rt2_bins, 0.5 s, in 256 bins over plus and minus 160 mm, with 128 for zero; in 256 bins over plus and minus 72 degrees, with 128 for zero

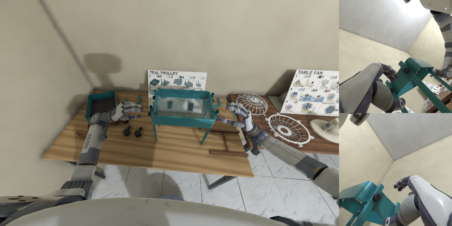R 494 -229 273, 34 94 0, -1 0 100, 79, tips 15 0 124, 24 93 125, 6 94 126, -10 40 66, -22 39 60. L 496 192 237, 32 -91 -26, 9 31 -95, 51, tips 15 -14 124, 23 -80 125, 6 -79 125, -10 -40 65, -21 -39 59. Base. Head 5 49. Camera 128 7 679, 65 5 -76, 8 -100 0

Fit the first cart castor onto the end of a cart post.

0 128 128 128 128 128 128 45 128 128 128 128 128 128 128 128 128 128 128 128 128 128 128 128 140 98 160 119 122 118 128 129 128 128 128 128 128 127 128 128 128 128 128 128 128 128 128 128 128 128
